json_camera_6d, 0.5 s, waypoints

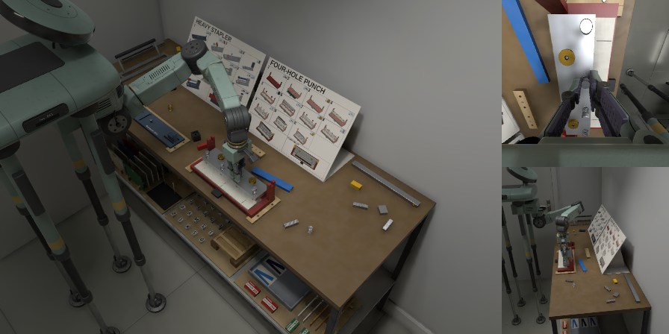R -44 23 1497, 0 68 73, -71 51 -48, 14. Base. Camera 1201, 0 -68 -73
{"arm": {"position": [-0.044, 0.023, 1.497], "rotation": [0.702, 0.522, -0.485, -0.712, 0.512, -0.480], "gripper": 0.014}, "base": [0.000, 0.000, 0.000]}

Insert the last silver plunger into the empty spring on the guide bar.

{"arm": {"position": [-0.044, 0.024, 1.497], "rotation": [0.702, 0.521, -0.486, -0.712, 0.513, -0.479], "gripper": 0.025}, "base": [0.000, 0.000, 0.000]}
